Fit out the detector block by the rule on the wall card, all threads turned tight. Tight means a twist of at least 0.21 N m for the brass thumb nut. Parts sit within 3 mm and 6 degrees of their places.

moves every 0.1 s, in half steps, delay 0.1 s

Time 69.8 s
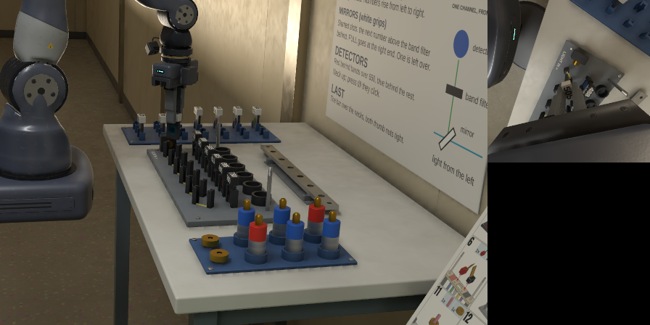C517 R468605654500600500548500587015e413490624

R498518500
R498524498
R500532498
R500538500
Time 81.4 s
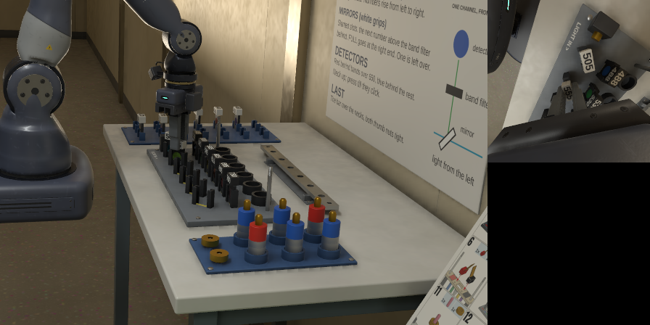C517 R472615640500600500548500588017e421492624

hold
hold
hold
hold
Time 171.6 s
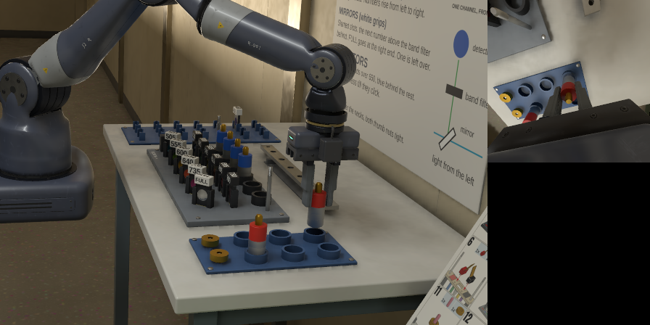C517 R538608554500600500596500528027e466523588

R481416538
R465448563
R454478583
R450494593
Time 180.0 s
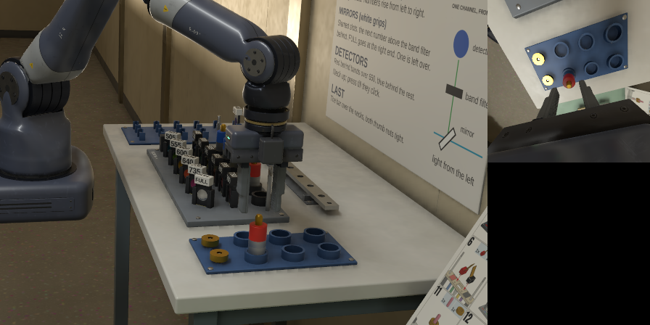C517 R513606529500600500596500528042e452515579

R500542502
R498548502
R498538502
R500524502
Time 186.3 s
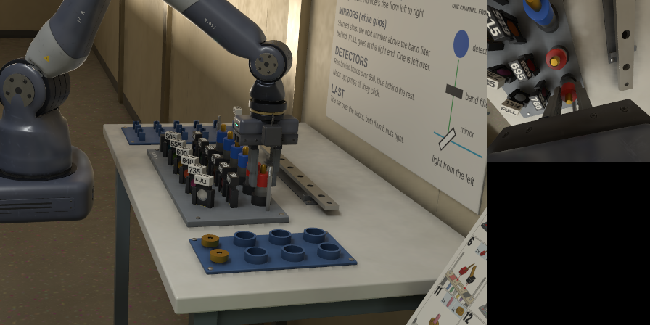C517 R516616591500600500596500528027e452505607

R498500500
hold
hold
hold
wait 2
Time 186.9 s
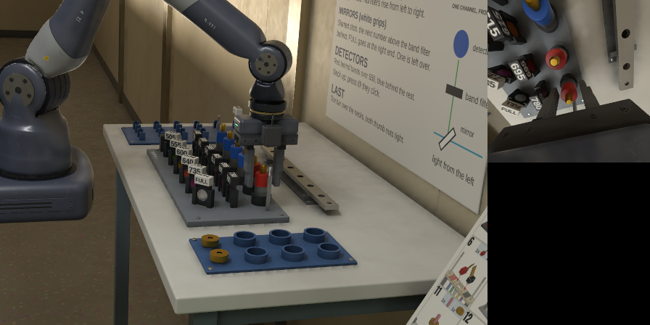C517 R516616591500600500596500527042e452505606

R498480500500500500514
R500458502
R504432510
R511422524
R521442554
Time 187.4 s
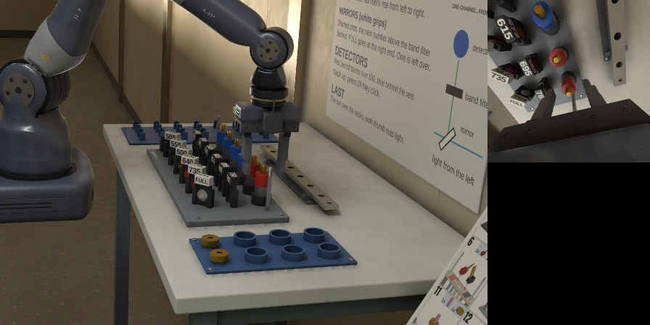C517 R516608592500600500596500527056e448502608

R532474581
R536494593
R536500593
R538500595
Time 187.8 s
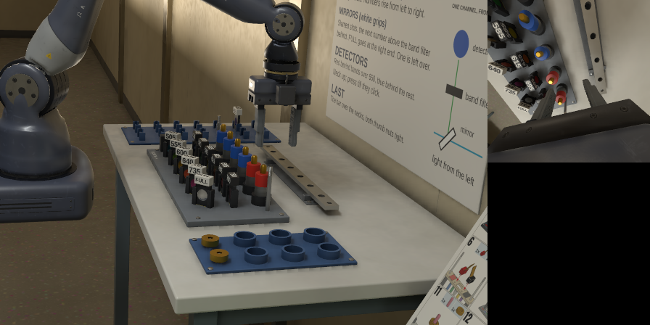C517 R522600607500600499596500527056e448502614

R538504593
R534520587
R530538577
R521552554
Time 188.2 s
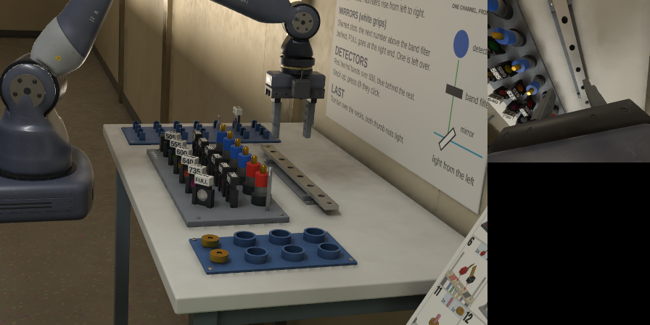C517 R531602627499600499596501527056e456507622

R511556528
R502544510
R500528502
R498512498
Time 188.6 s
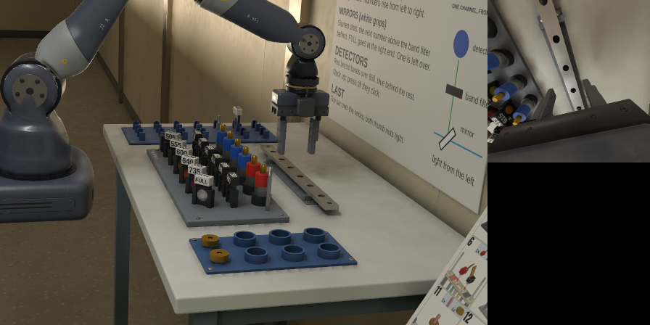C517 R534613635499600499596501527056e462512626

hold
R498498498
hold
R500500498
R502510498502498500500
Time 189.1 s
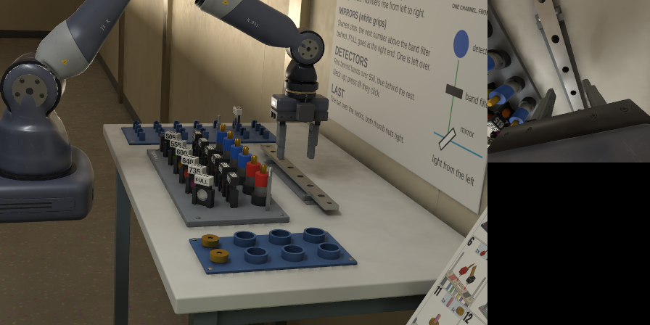C517 R534615635500600500596500527056e463513626

R504524498502498498500
R502538500
R498542500
R498536500
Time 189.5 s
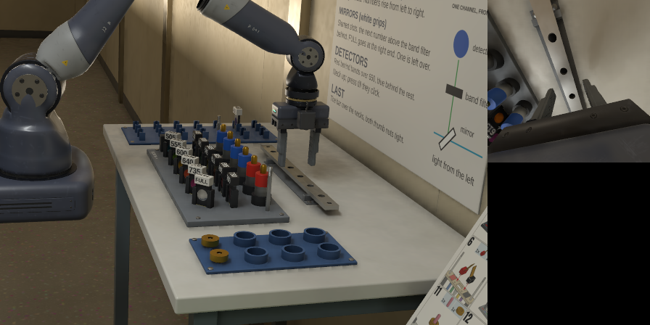C517 R535620635500600500596499528056e465515626

R498522500
R498510498
R498502498
hold
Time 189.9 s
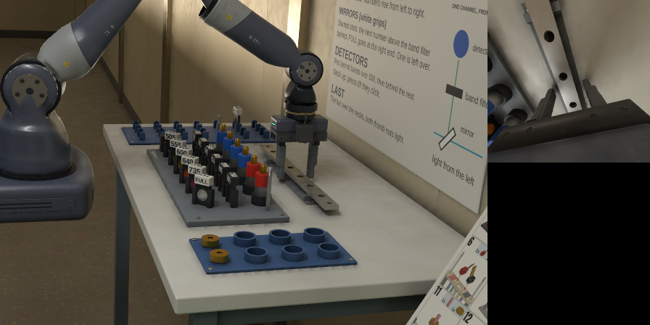C517 R535626635500600500596500528056e467517626

R498498500500500500460
R500498500500500500460
R500498500500500500460
R498498500500500500460
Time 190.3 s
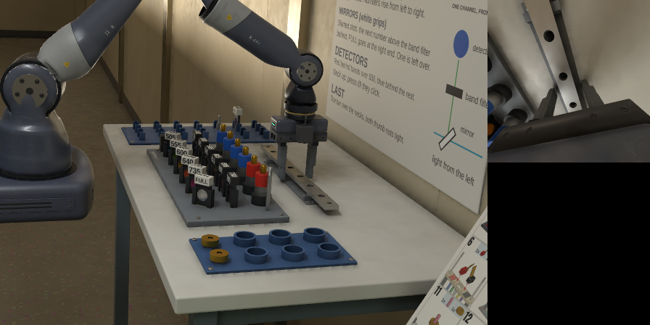C517 R535626635500600500596500528046e467517626

R498498498500500500463
hold
hold
hold
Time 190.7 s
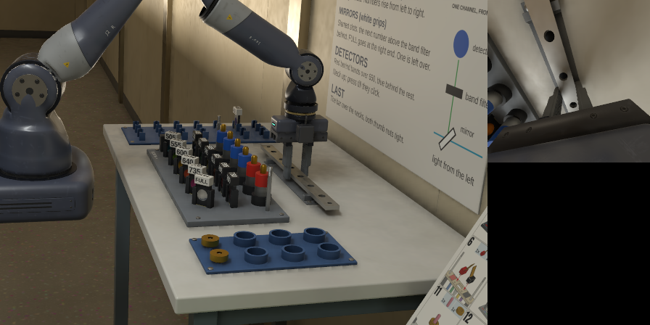C517 R535626635500600500596500528028e467517626

R498474500
R498448500
R498416500
R494398498
R470404491
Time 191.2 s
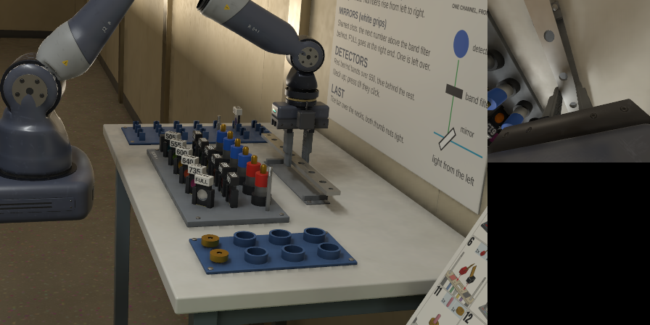C517 R535616635500600500596500528028e463513626

R440430481
R413462474
R399484470
R401496470
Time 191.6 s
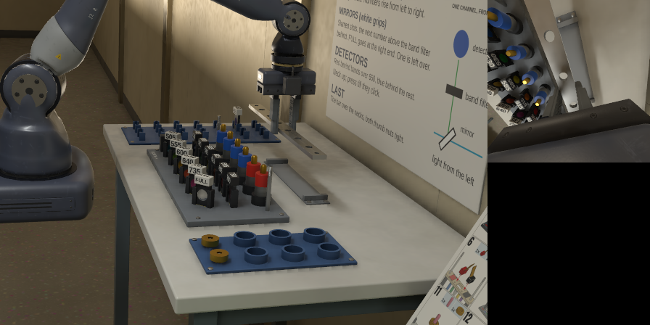C517 R523601632501600500596499528028e449503623

R415500476
R448508485
R474514493
R492510496
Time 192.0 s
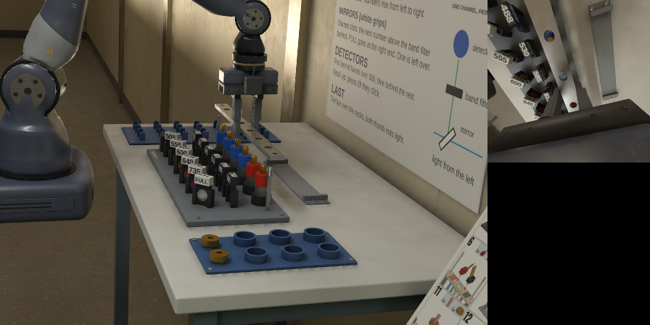C517 R506602627501600500596499528028e436496621

hold
hold
hold
R500502500
R500506500
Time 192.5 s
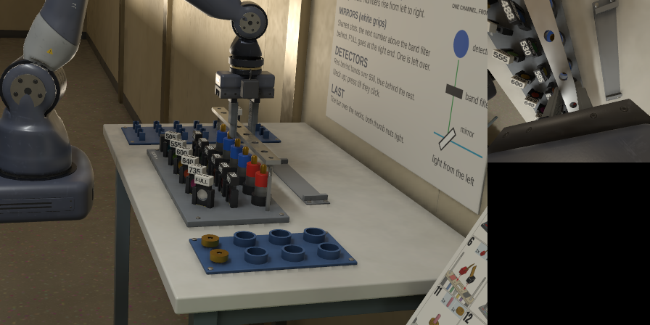C517 R505603627500600500596500528028e436496621

R498508498
R498510498
R498512500
R500512500
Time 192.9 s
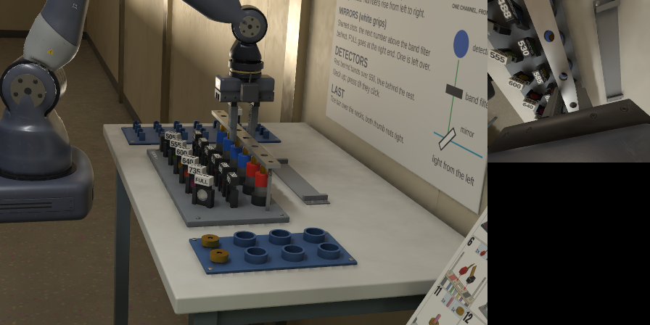C517 R505605627500600500596500528028e437497621

hold
hold
R498498498
hold
hold
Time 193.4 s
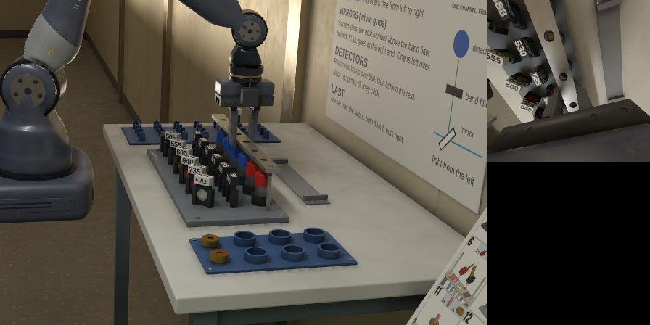C517 R505607626500600500596500528028e439497621

hold
R498502500
R498508500
R500514500
R500516500
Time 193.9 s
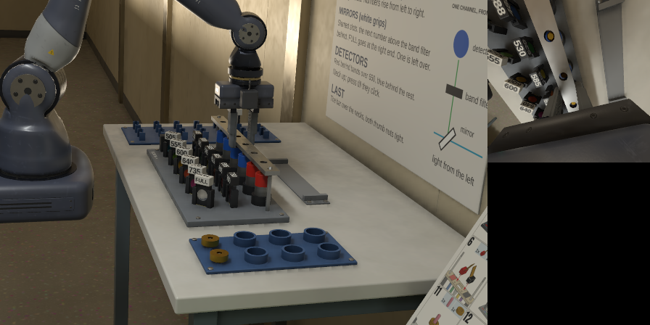C517 R505609627500600500596500528028e439497621

R498514500
R498510500
hold
R500502498
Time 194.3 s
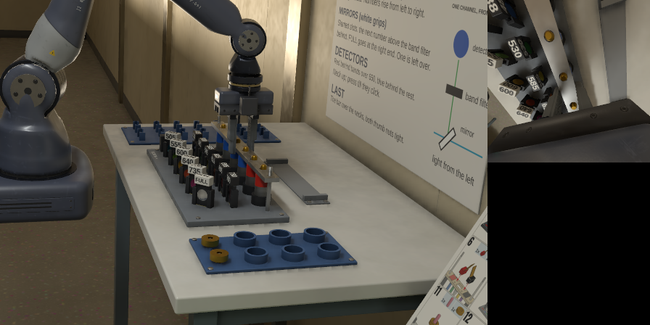C517 R505611627500600500596500528028e441498621

hold
hold
R500502498500500500516
R500500498
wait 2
